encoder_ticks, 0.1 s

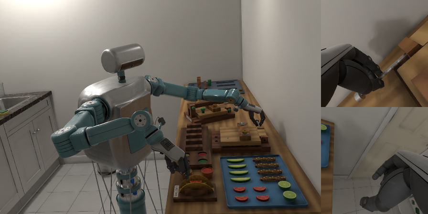R joints 96 69 -77 100 -109 71 -129, 563 -375 207, 3 16 -99, 97 -25 -1, 29, tips 15 17 124, 15 77 125, 6 43 74. L joints 56 53 -43 76 35 -56 39, 639 478 54, 15 9 -98, -93 -33 -18, 2, tips 15 -39 124, 24 -56 125, 7 -56 125. Torso joints 297. Base. Camera 990 -1125 734, -51 80 -31, 86 50 -11
3144,2829,1175,3184,805,2850,575,29,15,17,124,15,77,125,6,43,74,2682,2652,1558,2908,2451,1415,2487,2,15,-39,124,24,-56,125,7,-56,125,297,0,0,2048

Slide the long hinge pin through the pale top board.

3144,2829,1175,3185,805,2850,575,28,15,17,124,15,78,125,6,43,74,2687,2643,1556,2909,2442,1406,2493,0,17,-57,118,22,-48,122,6,-48,121,297,0,0,2048
